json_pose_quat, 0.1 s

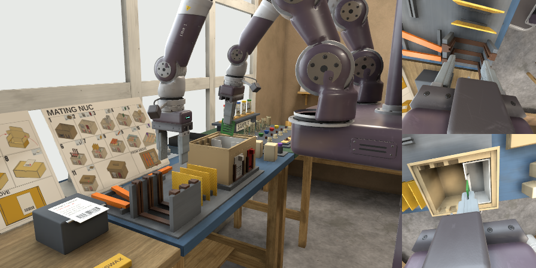R 440 -57 196, 15 1 -99, 10 -99 1, 2. L 402 279 150, 1 -1 -100, -100 -8 -1, 56. Base. Camera -121 855 379, 58 -78 -21, -80 -60 -1
{"right": {"position": [0.440, -0.057, 0.196], "rotation": [0.000, -0.996, -0.051, -0.074], "gripper": 0.002}, "left": {"position": [0.402, 0.279, 0.150], "rotation": [0.000, -0.735, 0.678, -0.005], "gripper": 0.056}, "base": [0.000, 0.000, 0.000]}

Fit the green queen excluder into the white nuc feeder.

{"right": {"position": [0.440, -0.057, 0.188], "rotation": [0.001, -0.996, -0.040, -0.078], "gripper": 0.000}, "left": {"position": [0.402, 0.278, 0.150]}}
